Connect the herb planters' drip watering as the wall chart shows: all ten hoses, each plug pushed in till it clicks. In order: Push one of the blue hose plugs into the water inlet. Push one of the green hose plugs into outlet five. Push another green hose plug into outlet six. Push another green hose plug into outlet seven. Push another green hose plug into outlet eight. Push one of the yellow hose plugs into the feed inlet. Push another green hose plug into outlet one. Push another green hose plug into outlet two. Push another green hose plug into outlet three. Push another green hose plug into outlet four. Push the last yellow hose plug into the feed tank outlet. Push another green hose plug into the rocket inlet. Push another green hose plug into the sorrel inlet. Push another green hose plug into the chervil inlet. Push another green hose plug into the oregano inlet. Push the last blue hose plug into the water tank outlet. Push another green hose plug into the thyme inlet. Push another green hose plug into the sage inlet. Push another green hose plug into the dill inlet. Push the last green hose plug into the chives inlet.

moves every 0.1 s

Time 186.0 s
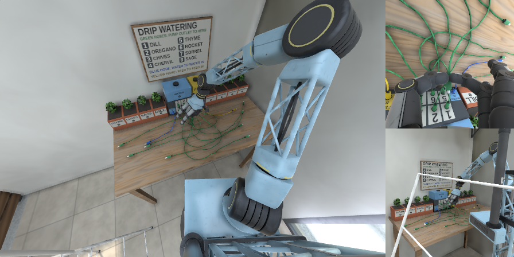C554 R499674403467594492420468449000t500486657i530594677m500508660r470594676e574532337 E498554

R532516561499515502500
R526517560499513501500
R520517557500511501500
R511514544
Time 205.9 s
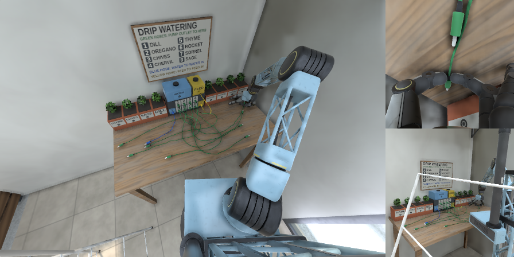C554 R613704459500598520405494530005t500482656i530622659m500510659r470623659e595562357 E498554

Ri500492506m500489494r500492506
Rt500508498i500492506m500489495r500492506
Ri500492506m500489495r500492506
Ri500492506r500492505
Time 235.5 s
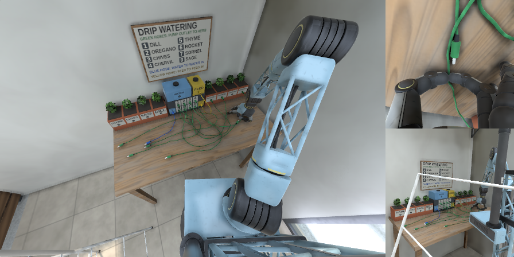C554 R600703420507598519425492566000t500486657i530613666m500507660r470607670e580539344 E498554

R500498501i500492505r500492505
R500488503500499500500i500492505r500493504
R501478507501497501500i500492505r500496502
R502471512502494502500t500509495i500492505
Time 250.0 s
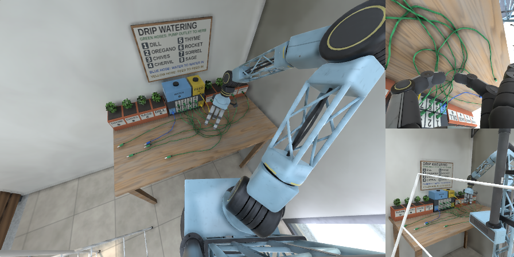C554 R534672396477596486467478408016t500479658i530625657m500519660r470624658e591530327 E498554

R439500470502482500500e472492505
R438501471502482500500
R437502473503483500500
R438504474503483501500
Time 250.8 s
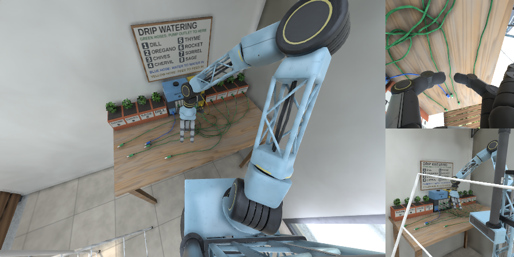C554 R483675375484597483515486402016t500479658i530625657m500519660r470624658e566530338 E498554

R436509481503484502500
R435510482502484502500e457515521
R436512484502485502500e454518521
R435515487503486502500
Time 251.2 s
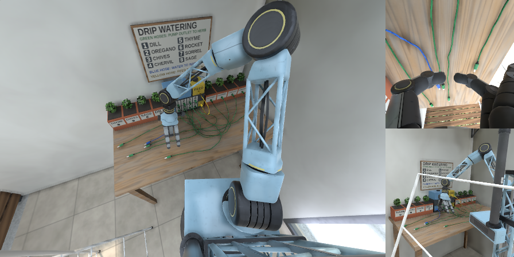C554 R456679368487598483537489408016t500479658i530625657m500519660r470624658e548537347 E498554

R436517489503487502500
R437520493502488502500
R439521496502490502500
R452520499502492501500
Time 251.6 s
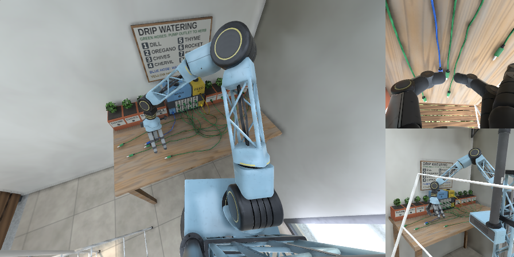C554 R430687365488598483553492416016t500479658i530625657m500519660r470624658e528548356 E498554

R467515501501495501500
R484508502
hold
hold
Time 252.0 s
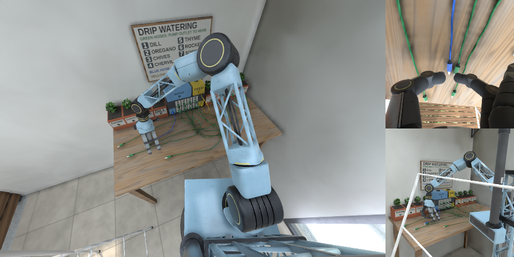C554 R421692365489598483557493418016t500479658i530625657m500519660r470624658e521554359 E498554

hold
hold
hold
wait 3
R505508501
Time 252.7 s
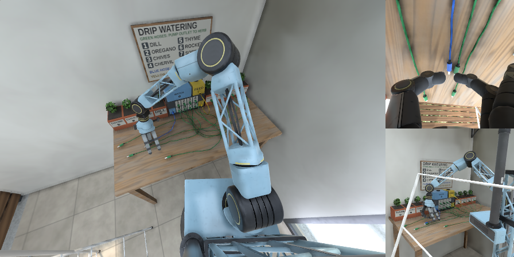C554 R421692365488598483557493418016t500479658i530625657m500519660r470624658e521554358 E498554

R509518502
R508526503
R505527502
R502521500
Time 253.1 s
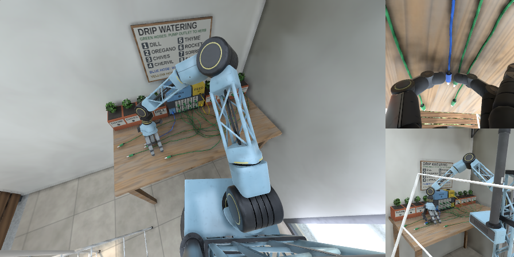C554 R424701366488598483557493418016t500479658i530625657m500519660r470624658e520558361 E498554

R501514500
hold
hold
Rt500502501
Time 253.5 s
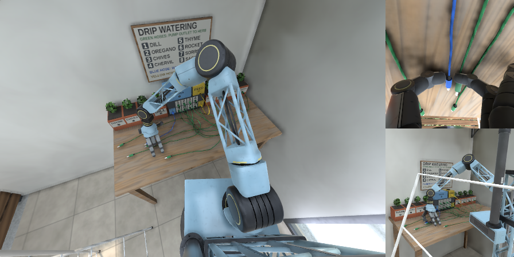C554 R424703366488598483557493418016t500480657i530625657m500519659r470624658e519560362 E498554

Rt500504501
hold
Rt500504501
hold
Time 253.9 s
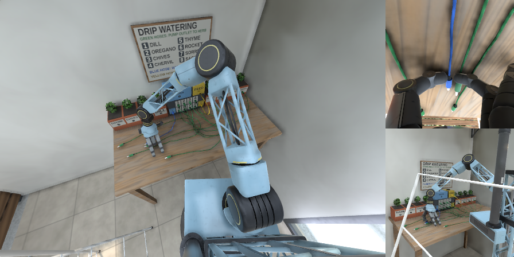C554 R424703366488598484557493418012t500484657i530625657m500519659r470624658e519560362 E498554

Rt500503501
Rt500503501
hold
Rt500503501
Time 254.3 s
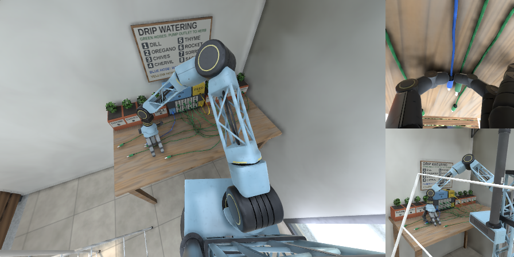C554 R424703366488598484557493418009t500487657i530625657m500519660r470624658e519560362 E498554

hold
Rt500503500
Rt500503500
hold
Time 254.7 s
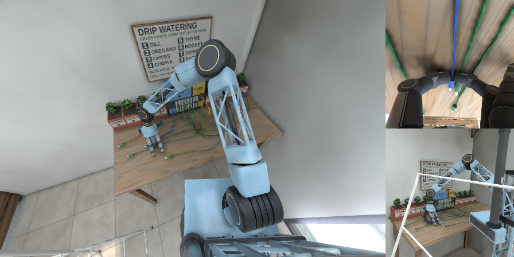C554 R424704366488598483557493418006t500490657i530625657m500519659r470624658e519560362 E498554

R500503499t500503501
Rt500498500
Rt500501499i500498502m500494498r500499501
Rt500505496i500494505m500488495r500495504
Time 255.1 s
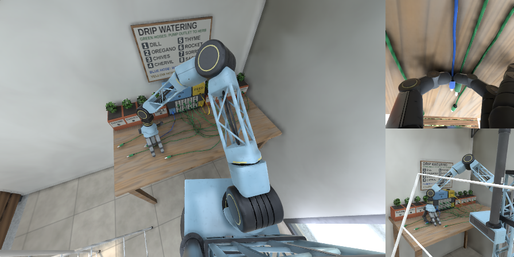C554 R424704366488598483557493418004t500491657i530625657m500518659r470624658e519560362 E498554

Rt500507495i500491508m500485493r500491507
Rt500506497i500492507m500490496r500492507
Rt500504498i500492506m500493497r500492506
Rm500492497r500492505
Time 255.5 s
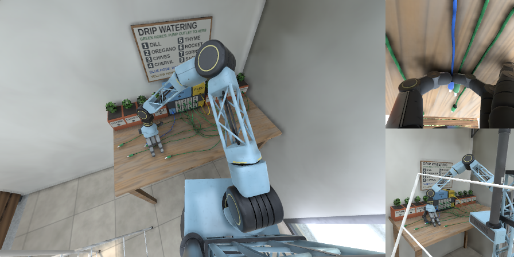C554 R424704366488598483557493418000t500492656i530617663m500515658r470614666e519560362 E498554

Rt500505497m500491496r500494504
Rt500506497r500494504
Ri500495503m500490495r500493504
hold
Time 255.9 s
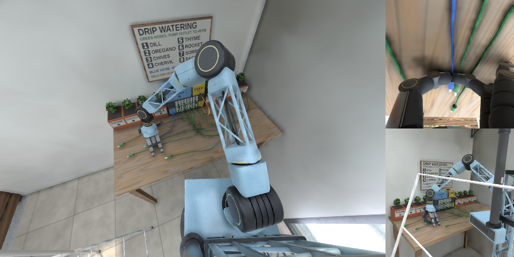C554 R424704366489598482557491418000t500492656i530614666m500515658r470606671e519561363 E498554

Rt500507496i500495504m500488494
Ri500495504r500495502
Rr500494503
R504493503502502502500
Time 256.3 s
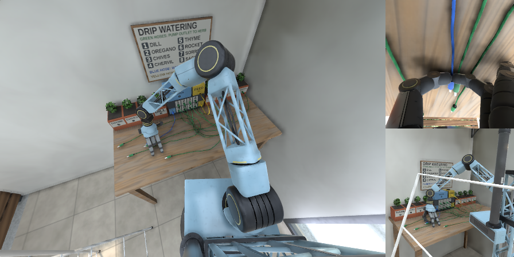C554 R424704366490598482557491418000t500492656i530614666m500514658r470599674e519561363 E498554

R510480506502504502500i500494504r500496502
R521467511502512501500
R530460516501522499500
R534460521500529499500t500508496i500497502
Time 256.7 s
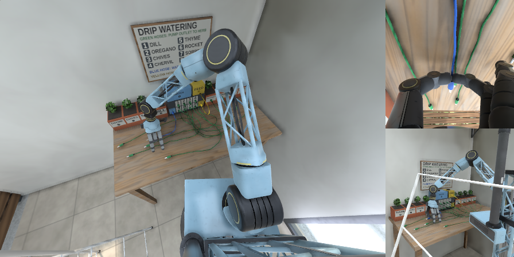C554 R432692370486598486542493409000t500492656i530608670m500514658r470596676e527549356 E498554

R534466522499531499500i500496502m500488494r500499500
R533472523499531498500t500505497i500497502m500491496r500501500
R532476523499531498500t500503499i500500499m500494498r500505498
R531478523499531498500t500502499i500503498m500497499r500509495
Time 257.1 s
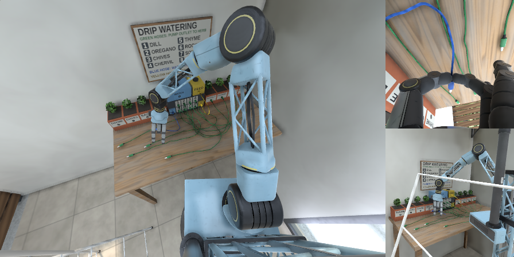C554 R446680379483598493498492400000t500492657i530605672m500515659r470597676e536536346 E498554

R531480524499530498500i500505497r500511494
R531482526499530498500i500505497m500496499r500511494e505481478
R531484526499530498500
R531484528499530498500t500503498i500503498m500495497r500503498
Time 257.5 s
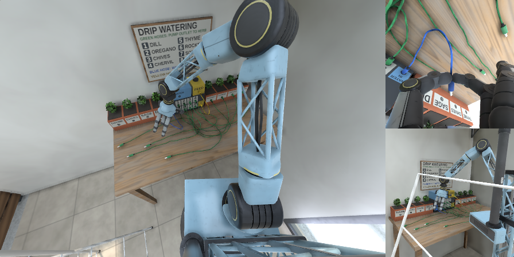C554 R458672390483599499455491411000t500492657i530610669m500514659r470610669e540528337 E498554

R531485529499530499500t500504498i500501499m500494497
R532485533499531499500
R533486536499531499500t500505497i500499501m500492496r500497502
R532487542498529499500t500506497i500497502r500496502
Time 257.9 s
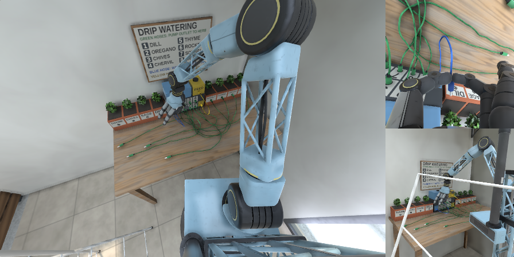C554 R472666403485599504421490439000t500492657i530611668m500514659r470609669e541525332 E498554

R531489547498526499500m500491495r500495503
R524492543499518499500t500506496i500499501m500490495r500496502
R514496532500508499500t500507496i500498501m500489494r500496502
R505499518t500507495m500488493r500496502
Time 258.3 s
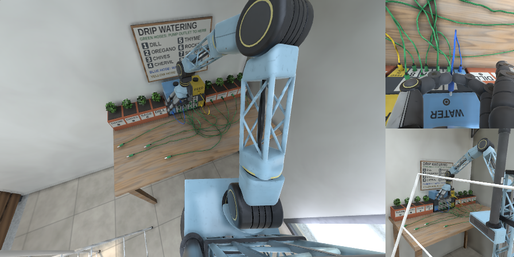C554 R482663420487599505408490462000t500493658i530609670m500514659r470604672e542528336 E498554

R501500507501500500500t500508495i500499500m500487493r500496502
Ri500497502r500496502
Rt500509494i500495503m500486492r500495502
hold
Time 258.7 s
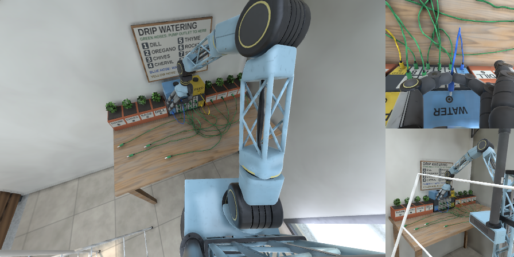C554 R482663422487599506408490462000t500493658i530605672m500514659r470599674e542528337 E498554

Rr500496502
Ri500497501
hold
R499500499i500497501
Ri500496502
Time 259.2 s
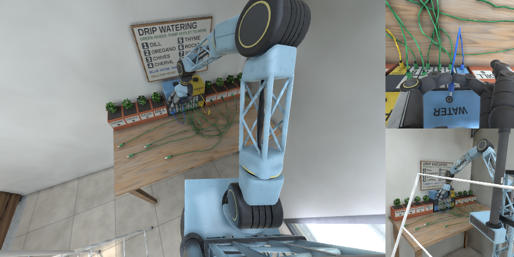C554 R482663421487599506408490462000t500493657i530599674m500514659r470595676e542528337 E498554

hold
Ri500496502
R500500501
R500499503499500500500
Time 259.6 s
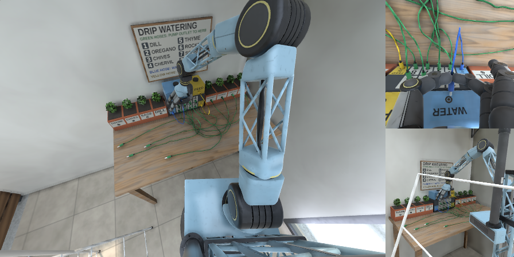C554 R482663421487599506408490462000t500493657i530595676m500514659r470595676e542528337 E498554

R500499505498499499500
R499500506498499499500
R499500506498499499500
R499499506499499499500
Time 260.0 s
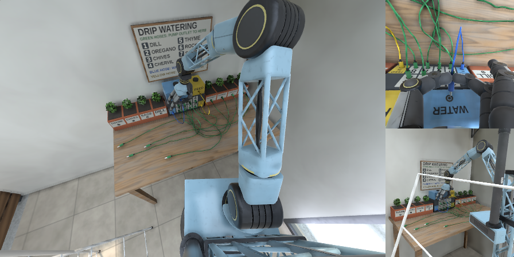C554 R481663424488599503408490462000t500493657i530595677m500514659r470595676e542530339 E498554

R499499506499499499500
R498500505
R498500505
R499499504501500501500
